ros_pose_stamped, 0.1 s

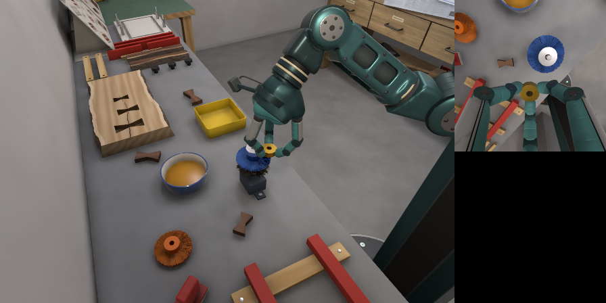R 424 -129 1024, 6 -2 -100, -96 -26 -6, 24, tips 0 -22 152, 18 10 152, -16 9 152. Base. Camera 609 276 1430, -16 -71 -68, -96 26 -4
pose: {position: {x: 0.4242, y: -0.1291, z: 1.0243}, orientation: {x: -0.792, y: 0.610, z: -0.033, w: 0.010}}
gripper: {position: 0.0242}
thumb: {thumb_x: 0.0000, thumb_y: -0.0219, thumb_z: 0.1524}
index: {index_x: 0.0178, index_y: 0.0103, index_z: 0.1521}
middle: {middle_x: -0.0163, middle_y: 0.0094, middle_z: 0.1517}
base: {forward: 0.0000, left: 0.0000, turn_left: 0.000}

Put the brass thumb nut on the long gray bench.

pose: {position: {x: 0.4167, y: -0.0930, z: 0.9903}, orientation: {x: -0.779, y: 0.627, z: -0.025, w: 0.010}}
gripper: {position: 0.0092}
thumb: {thumb_x: 0.0000, thumb_y: -0.0040, thumb_z: 0.1444}
index: {index_x: 0.0008, index_y: -0.0037, index_z: 0.1411}
middle: {middle_x: 0.0007, middle_y: -0.0026, middle_z: 0.1407}
